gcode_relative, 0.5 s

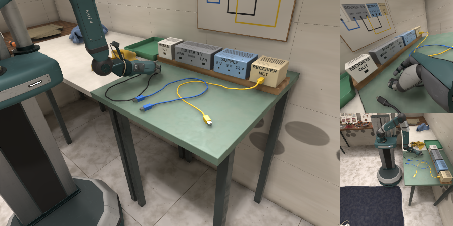R 179 551 29, -36 80 -47, 91 41 0, 12, tips 15 28 124, 15 65 125, 7 44 75. Base. Camera 867 -57 417, -59 58 -56, 73 68 -7

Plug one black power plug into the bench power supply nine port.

G91 G1 X2.7 Y4.8 Z-16.1 A-0.1 B-0.1 C-0.2 S11.7
